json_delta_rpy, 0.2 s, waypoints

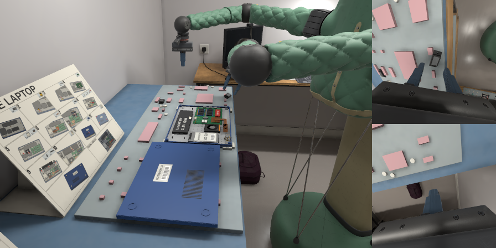R 683 -545 125, 0 0 -100, 95 -31 0, 0. L 502 -248 56, 36 -8 -93, -74 58 -34, 48. Base. Camera 921 911 467, -15 -89 -44, -98 18 -1

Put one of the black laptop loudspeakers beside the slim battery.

{"right": {"position": {"x": 0.1, "y": 0.5, "z": 0.2}}, "left": {"position": {"x": -2.4, "y": -4.9, "z": -6.4}, "rotation": {"roll": -4.8, "pitch": 1.8, "yaw": -4.1}, "grip": 0.30}}
